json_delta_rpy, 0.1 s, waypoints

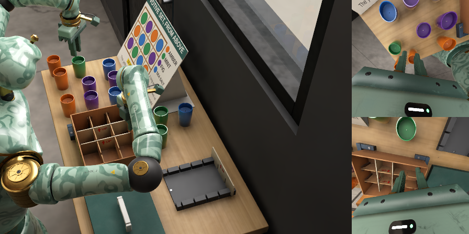R 528 -129 134, 0 0 -100, 27 -96 0, 28. L 488 284 170, -1 0 -100, -75 -66 1, 20. Base. Camera 132 -1102 1258, 34 61 -71, 88 -47 2

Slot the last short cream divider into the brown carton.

{"right": {"position": {"x": 29.7, "y": -29.1, "z": -0.7}, "rotation": {"roll": 0.1, "pitch": -0.4, "yaw": 9.5}}, "left": {"position": {"x": -0.1, "y": -0.3, "z": 0.4}, "rotation": {"roll": 0.4, "pitch": -0.2, "yaw": 0.4}}, "base": {"forward": -0.1, "left": 0.2, "turn_left": 0.0}}
